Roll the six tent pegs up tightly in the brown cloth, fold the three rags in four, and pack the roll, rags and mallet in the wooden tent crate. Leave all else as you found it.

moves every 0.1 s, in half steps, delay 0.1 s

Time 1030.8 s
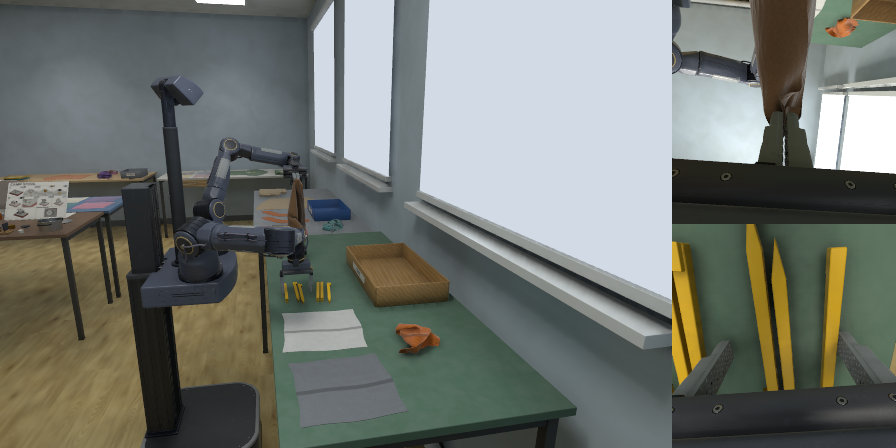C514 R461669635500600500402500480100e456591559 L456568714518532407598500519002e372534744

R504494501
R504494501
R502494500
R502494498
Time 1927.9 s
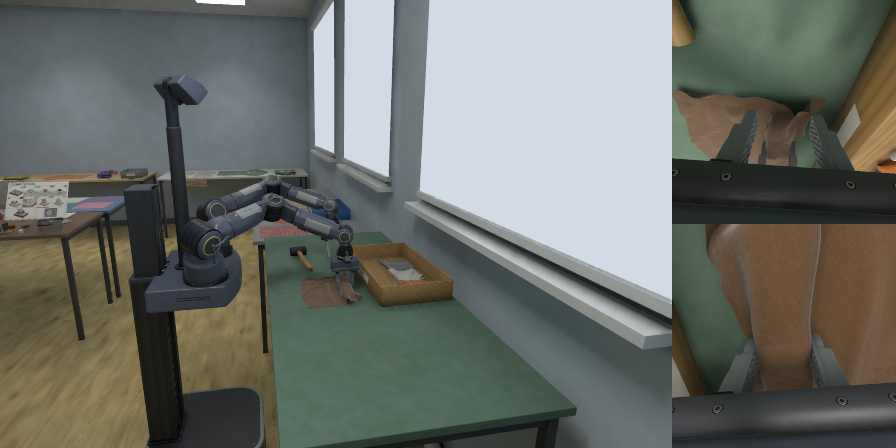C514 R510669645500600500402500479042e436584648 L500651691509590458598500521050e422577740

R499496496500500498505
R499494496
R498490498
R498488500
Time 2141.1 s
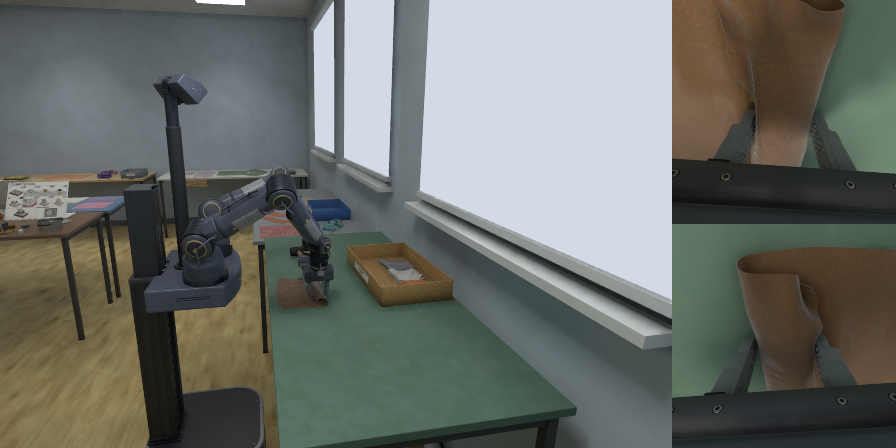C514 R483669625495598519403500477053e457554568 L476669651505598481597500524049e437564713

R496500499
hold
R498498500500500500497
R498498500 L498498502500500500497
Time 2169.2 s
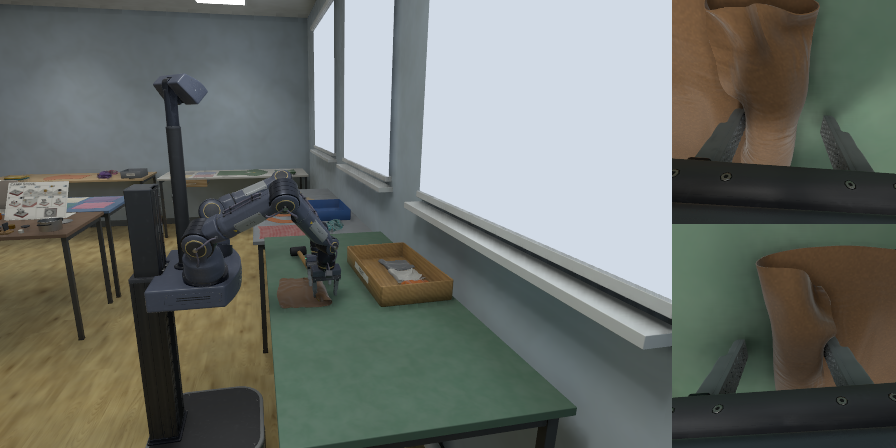C514 R490669626495598520403500477072e459557568 L484669652504598481597501523072e438568713

hold
R484492497498500500508 L482492497500500498508e495496507
R473482493 L470484497e490484508
R477468494 L474470497
R491460496 L488460500
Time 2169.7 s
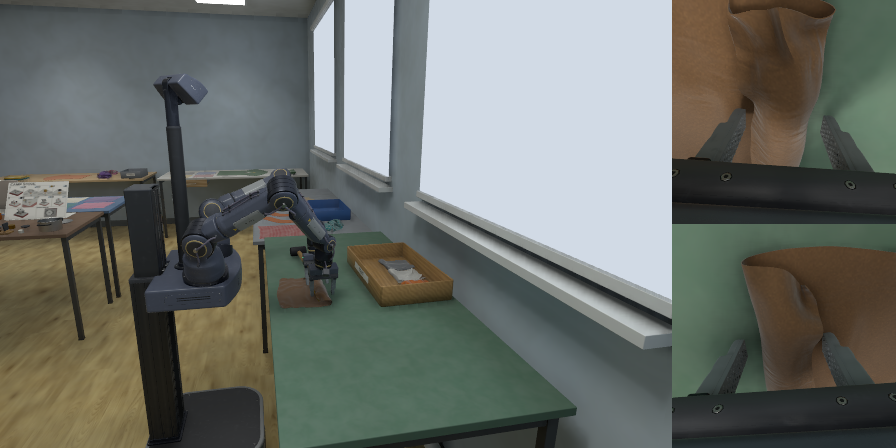C514 R487666625495598519403500477079e458555568 L480667652505598481597500523072e437566714

R496458497 L496456501
R495458495500500500496 L493456503500500500495
R486466489498500500500 L482466507502500500500
R477478484496500499491 L470478511504502501490
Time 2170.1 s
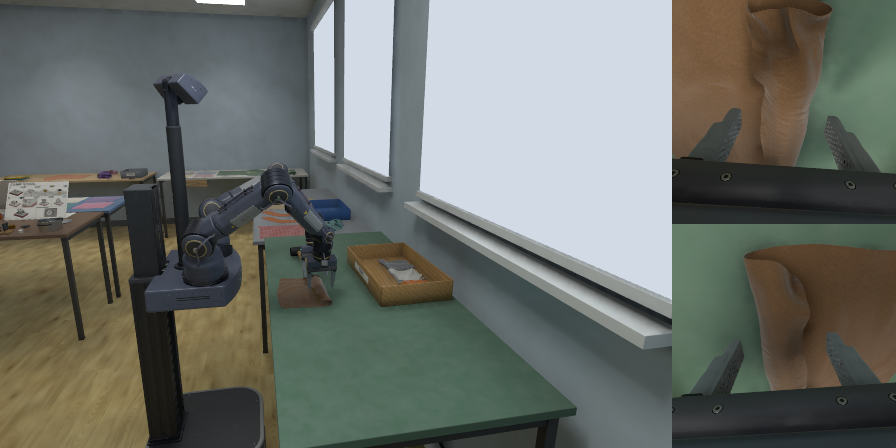C514 R486658624496598519403500477080e454549566 L479658652505598481597500524080e434560715

R469486480494502499500 L461486513506502501500
R466490477494502499487 L457488514506502501495
R462490475494502499500 L457490514508502501500
R462490475492502499495 L456492516508502501495
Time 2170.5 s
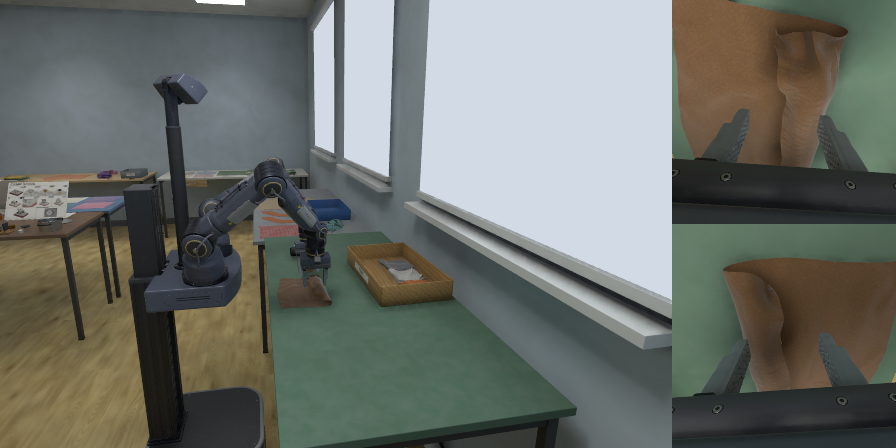C514 R479655620496599515403500478066e450544565 L471655655504599485598499522066e430555716

R464490475492502499500 L455492514508502501500
R464492477494502499496 L454492516506502503496e482484507
R462496475494502499500 L455496514506502503500e484488507
R462500477492500499496 L457500514506500501496e487488502
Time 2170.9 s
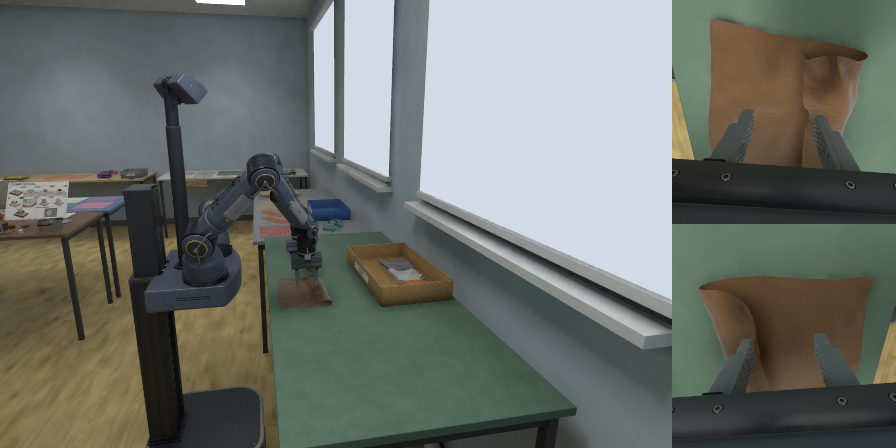C514 R472654615498599510402500479057e444538564 L462653658503599490598500521057e426549717

R464502477492500499500 L457504514508500501500
R464504477492500499496 L455504514508500501496
R462506477492500499500 L455504514508500501500
R462506477494500499496 L457504514506500501496
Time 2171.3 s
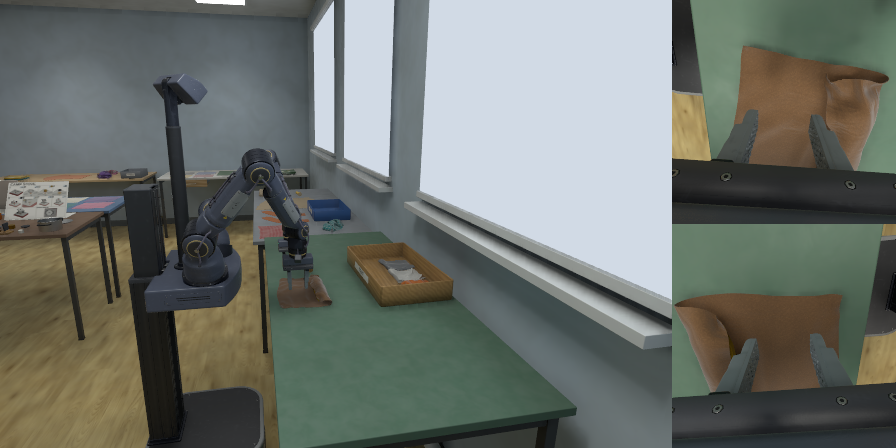C514 R464654610499600505402500480049e441534565 L453654661502600495598499521049e423546717

R462504477494500499500 L455506514506500503500
R466504477494500499500 L459504513506500501500
R476502485494500499500 L472502507504500501500
hold
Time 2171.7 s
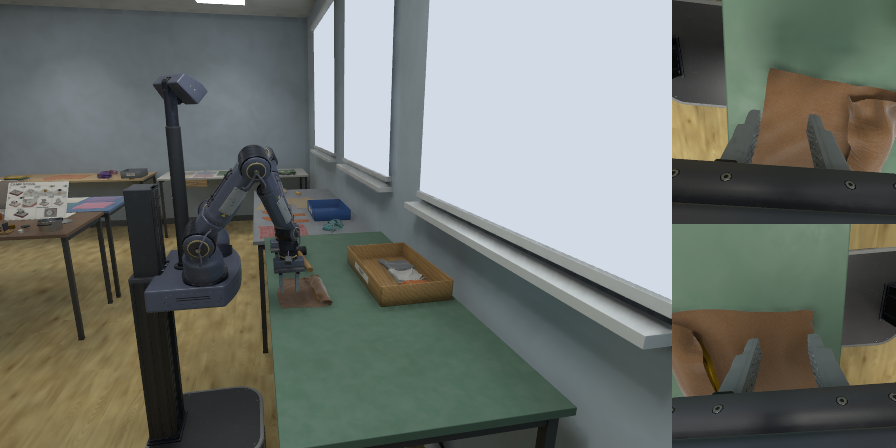C514 R457656605500600500402500479045e438532566 L444656664501600499598499521045e420542716

hold
hold
R488514500 L493516503
R475530502502500500497 L487532506502502500497
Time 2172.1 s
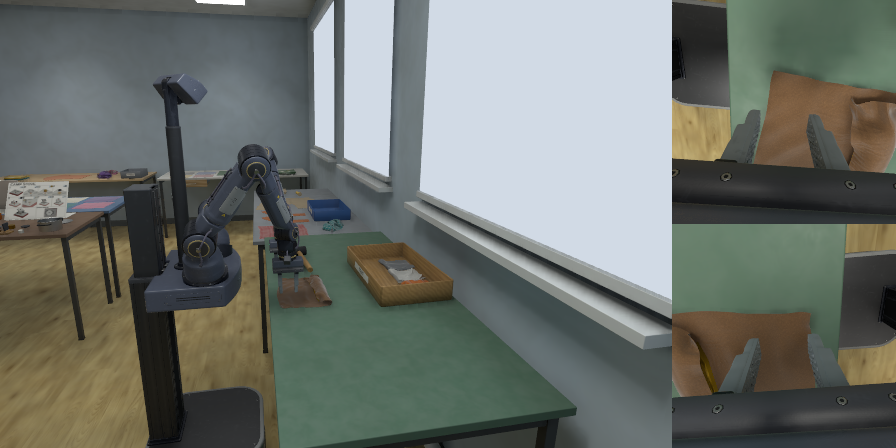C514 R456656605500600499402500480045e437531567 L444656664501600500598499521045e420542715

R469538502 L484540507
R475538502e526518527 L489538506
R484540501 L491538504
R492540499 L496536501
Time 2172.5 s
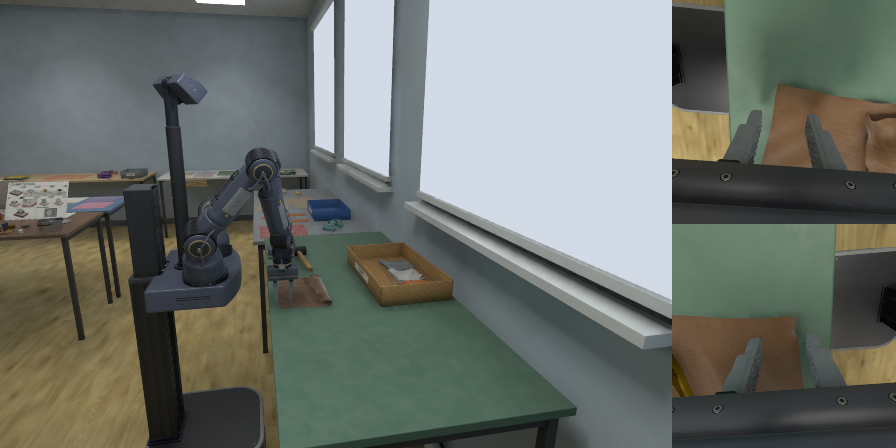C514 R451664605500600500402500480042e442534572 L442664666500600500598500520042e424546714

R496526499 L498524500
R498508500 L498508500
hold
hold
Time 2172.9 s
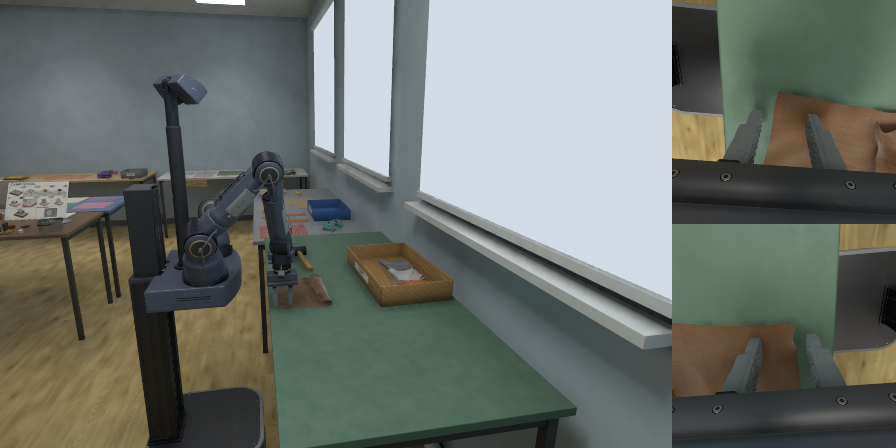C514 R451669605500600500402500480042e446537577 L442669666500600501598500520042e428549713

hold
R500502500 L498502500
R500506500 L498504500
R498506500 L498506498500498502500
R498506500 L498506498
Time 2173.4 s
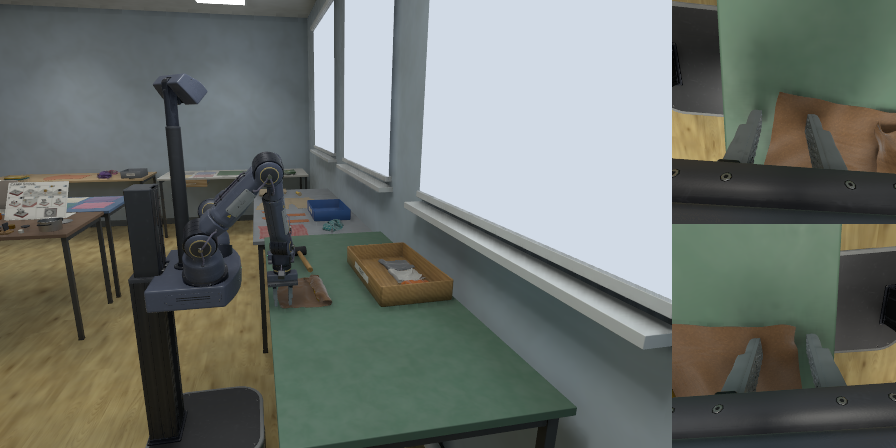C514 R451669605500600500402500480042e446538577 L441669666500600501598500520042e428549712

L498504500
hold
hold
hold
R498502500 L498502500
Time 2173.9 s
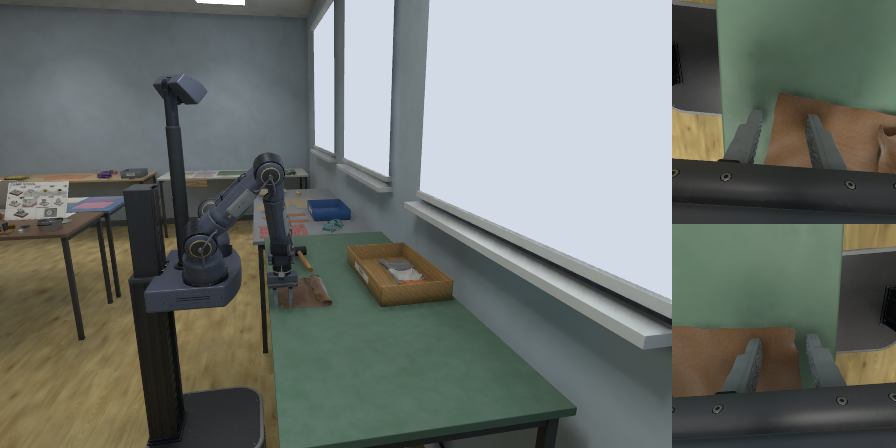C514 R451670605500600500402500479042e447538578 L442670666499600500598501521042e429550712

hold
R498504500 L498504500
R498504500498500500496 L498504500498500500497
R498504500
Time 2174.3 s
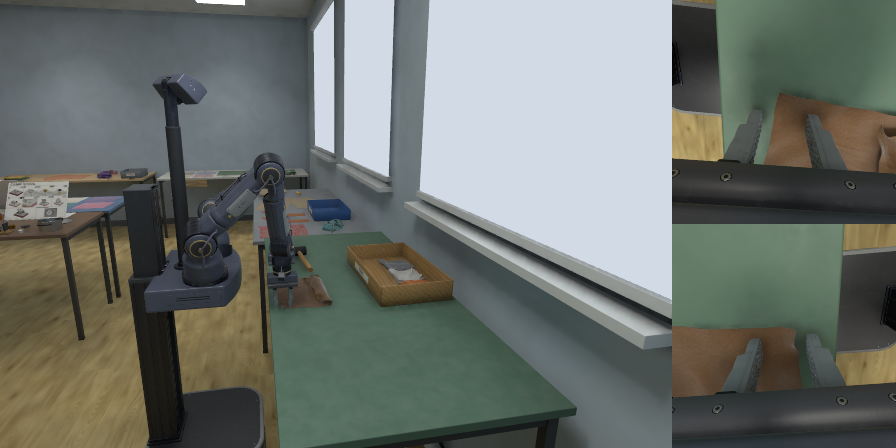C514 R451671605500600500402500480042e447538579 L442670666500600500598500521042e429550712

R498504500500500500492 L498502500500500500493
R500504500 L500502500
R502504500500500500489 L500502500500500500496
R500502500 L502502500
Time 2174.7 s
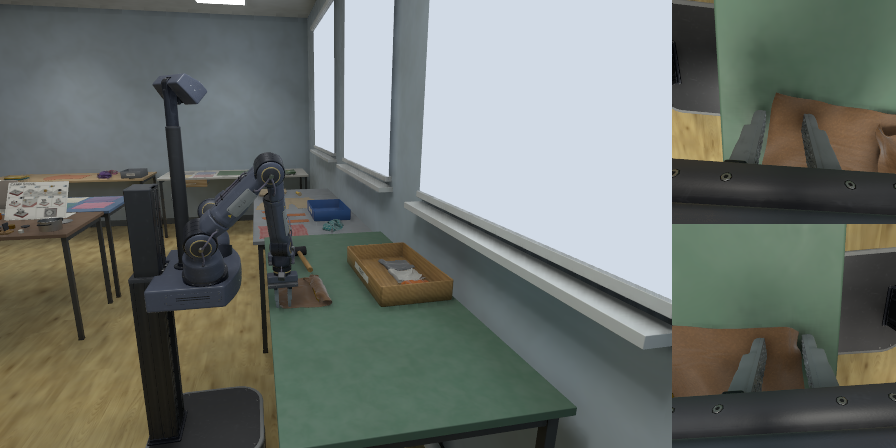C514 R452671605501600500402501480031e447538580 L442670666500600500598500521031e429550712

R500502500500500502495 L502502502500500502495
R502504500 L504504503
R502504500500500500496 L502504502500500500496
R504504501500500500500 L504502501
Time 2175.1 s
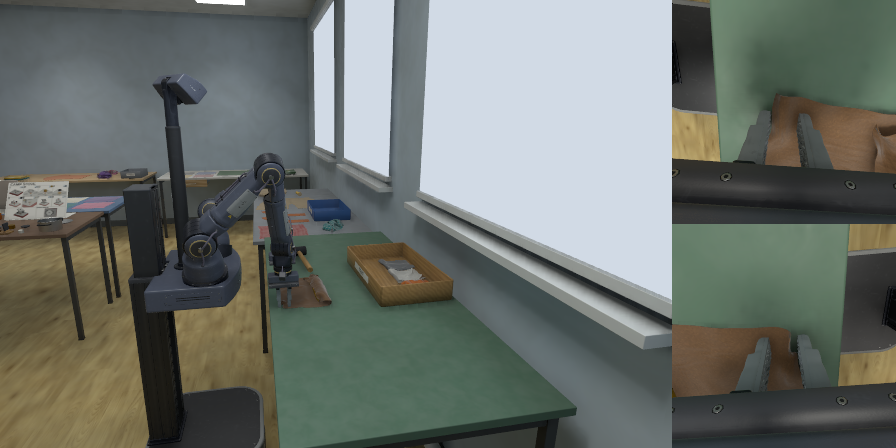C514 R452671605501600500402501480022e447538579 L443670666500600500598500521022e429550713

R502502500500500502497 L502502500500500500497
R502502500 L504502501
R502504500500500500496 L502504500500500502496
R504504501 L502502500
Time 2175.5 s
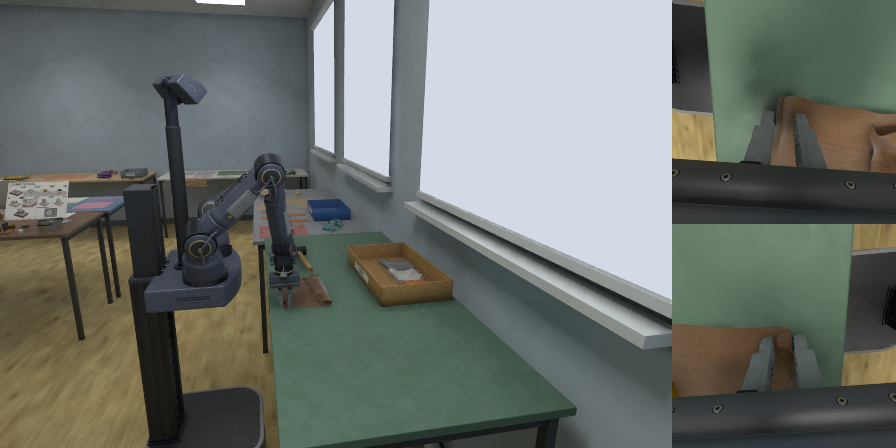C514 R453671606500600500402500480015e447539578 L444670666500600500598500521015e429551712

R504502501500498500495 L502502502500500500496
R504502501 L504504501
R502504500500500500496 L504502501500500500497
R502504500 L504502501
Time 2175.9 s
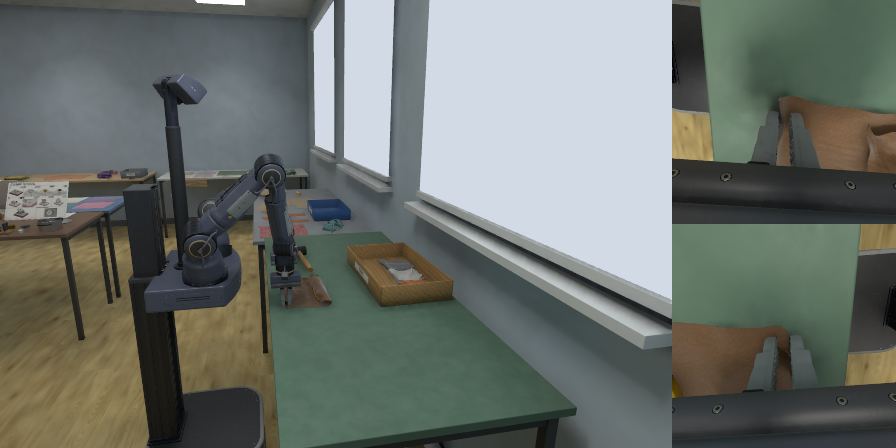C514 R454671606500600500402500479011e447539578 L445670666500600500598500521005e429551713

R504502501 L504502503500500500497
R504502501
R504504501500500500495 L504504503
R504504501 L504502501
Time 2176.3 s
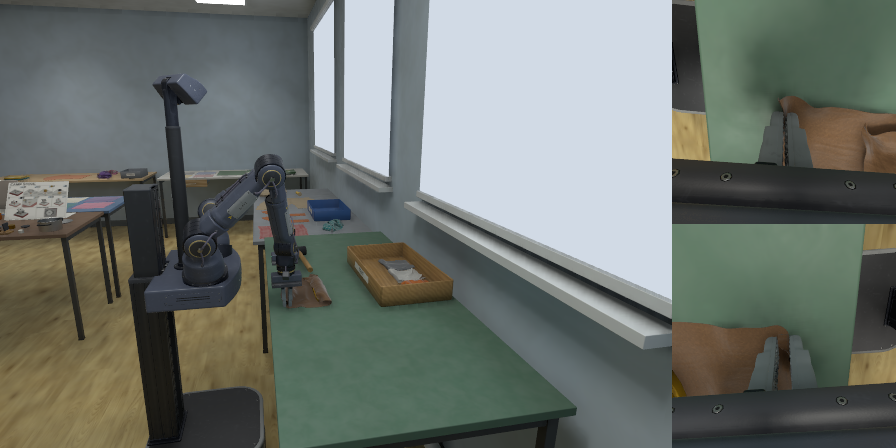C514 R455670606500600500402500479009e448539577 L445670666500600500598500521002e429551713

R504504501500500500495 L504502501
R504502499500500500495 L504502501
R504504499 L504502503
R502504500
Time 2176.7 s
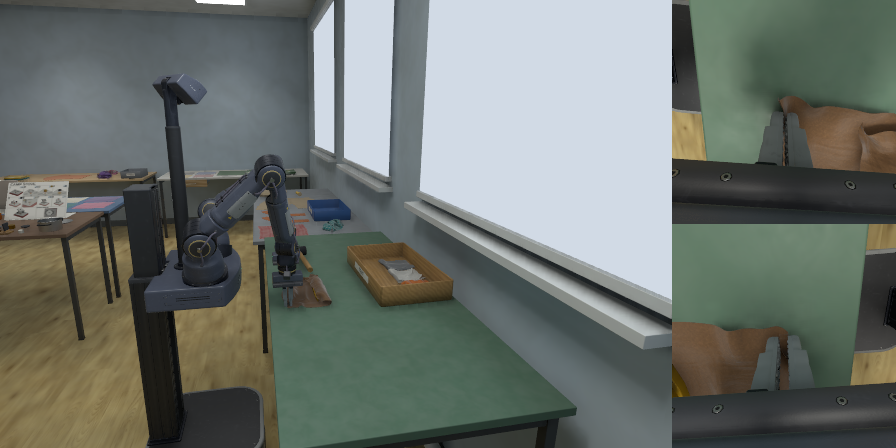C514 R456670606500600499402500479003e448540576 L446670667500600500598500521002e429551713

hold
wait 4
R498502500500500500497
hold
hold
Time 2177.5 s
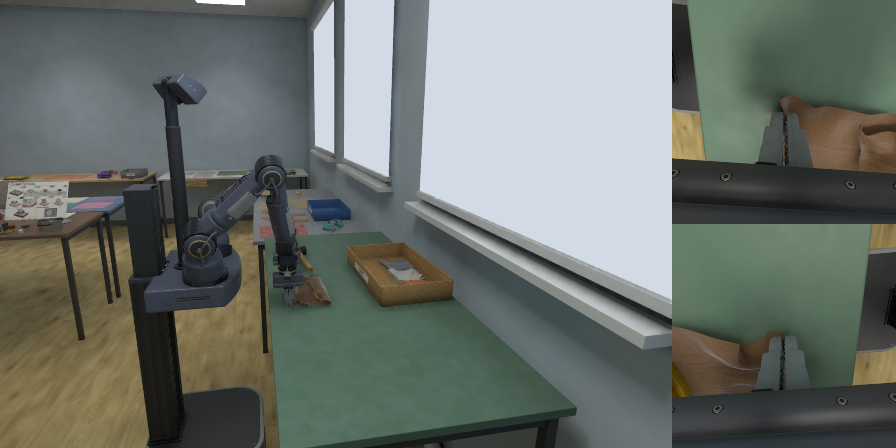C514 R456670606500600500402500479002e448540576 L447670667500600500598500521002e429551713

hold
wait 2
R498496500 L498500500
R496492499 L496496499
R494490497 L496492501
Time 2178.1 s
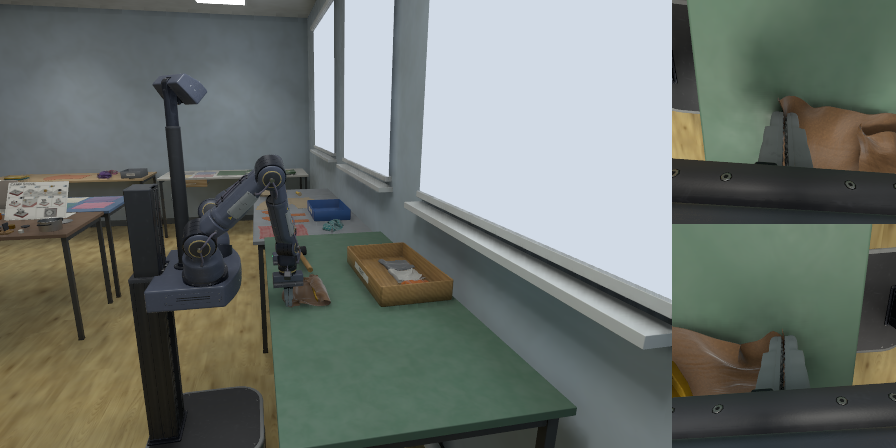C514 R456670606500600500402500479002e448540576 L447670667500600500598500521002e429551713

R494488497 L496490501
R496488499 L496490499
R496488499 L496490499
R498484500 L498486500
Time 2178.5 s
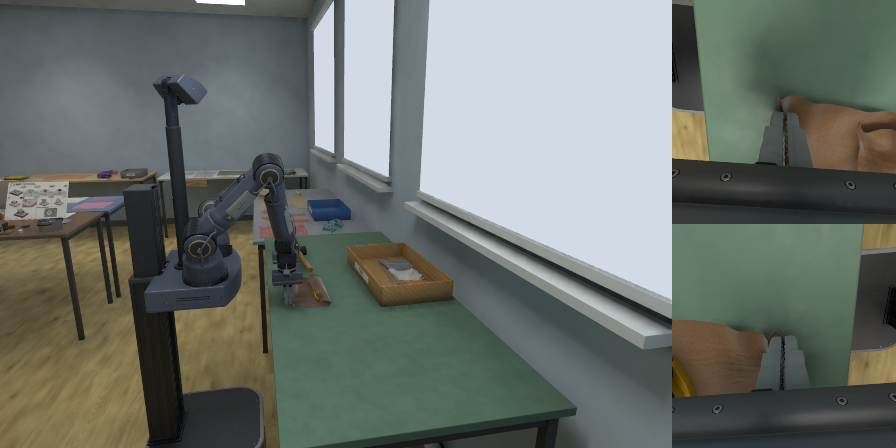C514 R455668606500600500402500479002e446538575 L446669667500600500598500521002e428550714

R498480500 L500482500
R498478500 L502480500
R500478500 L502480500
R500478500 L502480502
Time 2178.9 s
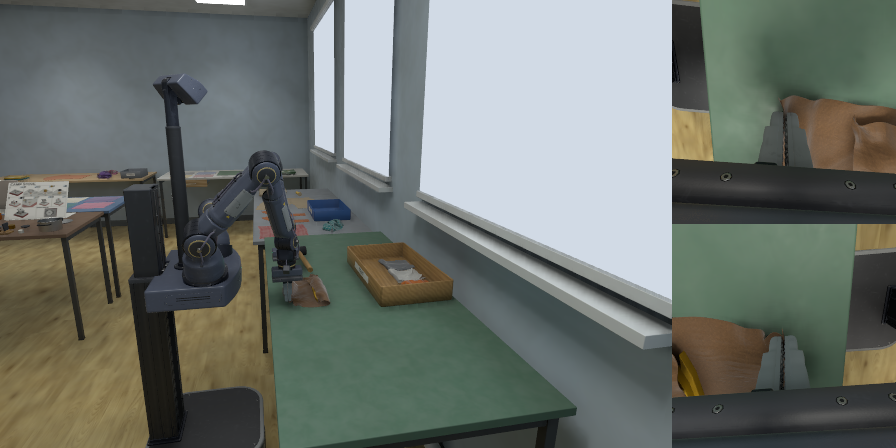C514 R455664606500600500402500479002e444536572 L446665667500600500598500521002e426548714

R500478500 L502480502
R508472501 L506476501
R516466503 L514472503
R520464504 L518470503
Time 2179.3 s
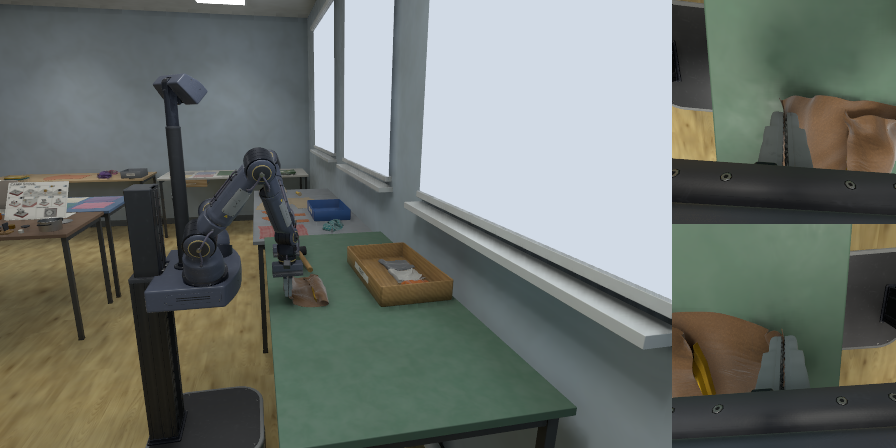C514 R456659606500600500402500479002e440534569 L447661667500600500598500521002e423546715

R520466504 L516470503
R520466504 L516470503
R519466506 L517472505
R526470505 L521474506
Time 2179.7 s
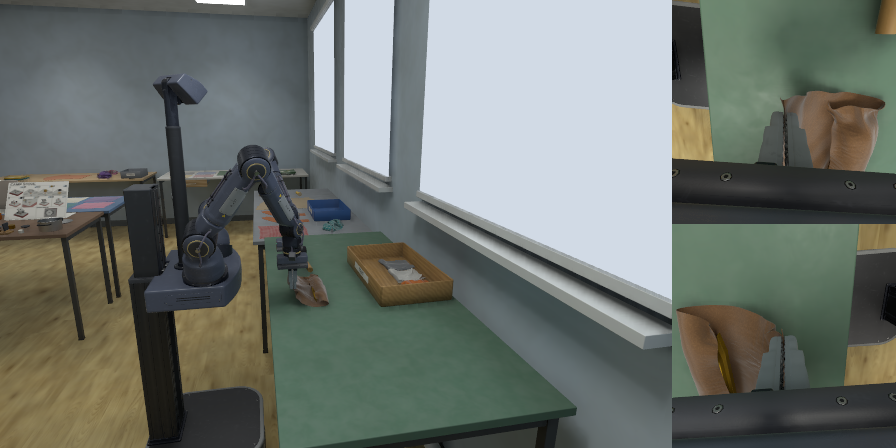C514 R461652607500600500402500479002e437531565 L451655668500600500598500521002e420543717

R530474505 L525478507
R531478506 L527480507
R531478506 L528482505
R531478508 L528480505
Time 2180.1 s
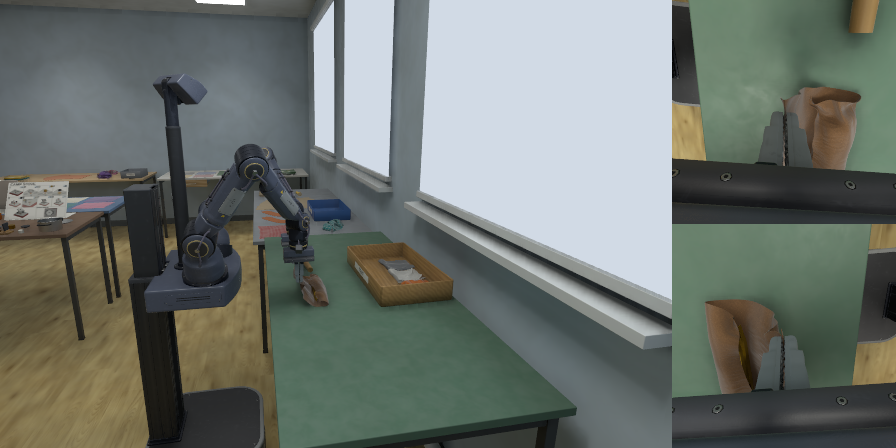C514 R467646609500600500402500479002e436531564 L457650669500600500598500521002e419543718

R531478508 L525482507
R531484506499500504500 L525486507499500504500
R530490505499500506500 L524492504499500508500
R528494505499500508500 L523496506499500508500
